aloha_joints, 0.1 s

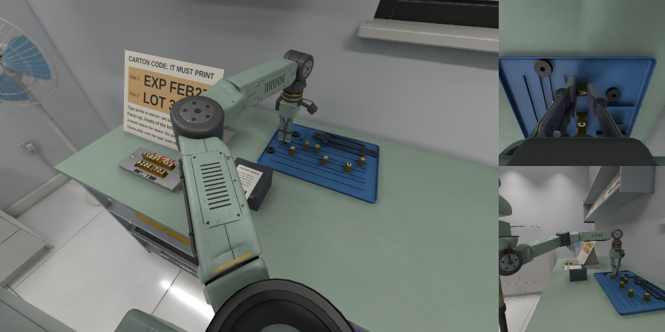R joints -47 104 93 71 76 91 71, 834 110 862, 0 0 -100, 100 -9 0, 18. Torso joints 589. Base. Head 21 46. Camera 231 28 1319, 64 24 -73, 35 -94 0
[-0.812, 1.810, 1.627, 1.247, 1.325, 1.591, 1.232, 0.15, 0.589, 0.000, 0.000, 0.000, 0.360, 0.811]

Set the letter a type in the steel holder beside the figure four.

[-0.809, 1.829, 1.614, 1.234, 1.311, 1.612, 1.237, 0.10, 0.589, 0.000, 0.000, 0.000, 0.360, 0.811]
